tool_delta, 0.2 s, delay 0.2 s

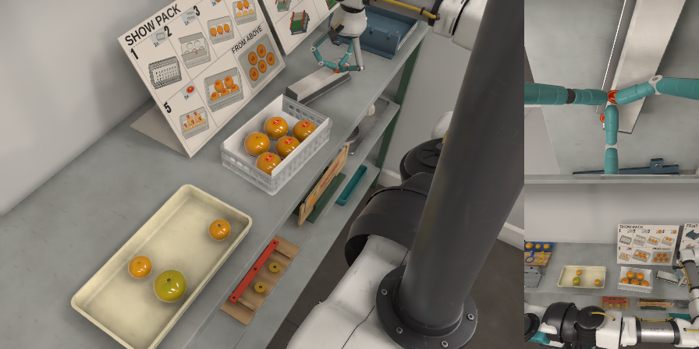R 206 751 988, -3 100 6, -43 -7 90, 9, tips 0 -11 167, 9 6 168, -10 5 168. Base. Camera 1628, 1 76 65, 100 -1 0

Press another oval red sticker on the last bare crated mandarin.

R500499517500500500491t500505500i496497500m505497500 B500500500
